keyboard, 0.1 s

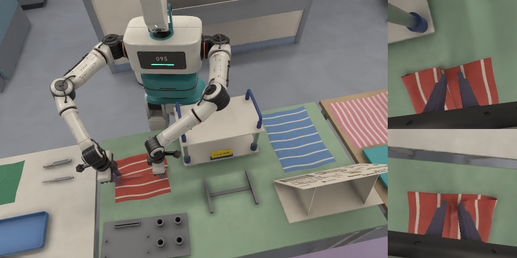R -408 1114 528, 9 99 9, -12 -8 99, 26. L -208 1114 555, -4 100 8, 12 8 -99, 26. Base. Camera 1142, -4 81 58, 100 5 0

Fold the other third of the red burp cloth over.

R> d2 r7 s18 k1 z12 L> d2 r8 s18 k2 z12
